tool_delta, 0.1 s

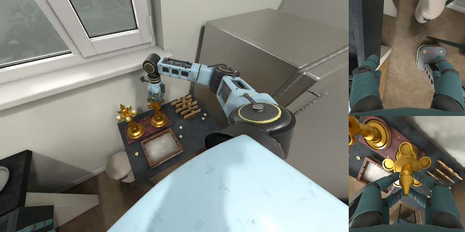R -99 507 479, -2 100 0, 43 1 90, 19, tips 18 -18 130, 19 18 130, -19 5 126, -19 -5 126. L -482 556 -131, 0 100 0, 73 0 68, 112, tips 19 66 131, 19 -66 131, -19 -66 131, -19 66 131. Base. Head -43 55. Camera 765, 0 82 57, 100 0 0

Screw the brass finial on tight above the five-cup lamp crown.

R500501500500500495495t500499500i500501500m500501500r500499500 L500500500500500500500 B500500500
